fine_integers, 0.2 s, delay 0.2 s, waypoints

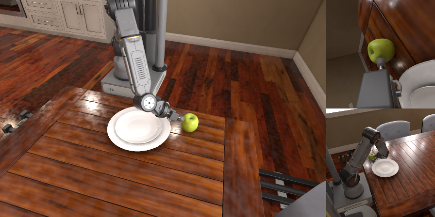R 341 367 57, -37 73 -58, 59 -30 -75, 0. Base. Camera 973 415 637, -75 -16 -64, -25 97 5
34082,36672,5681,-19810,-9201,385,0,0,0,0

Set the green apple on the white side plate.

33566,37775,4824,-19868,-9251,239,0,0,23,0
